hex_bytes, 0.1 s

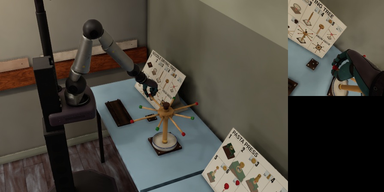R 32 1120 1706, 0 100 -1, 90 0 43, 10, tips 15 33 124, 24 58 125, 6 57 125, -10 41 59, -21 40 53. Base. Camera 2115, 0 55 83, 100 0 0

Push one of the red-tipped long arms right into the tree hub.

80181C7F3800800800FFF800800800800800800800800800800800800800800800800800800
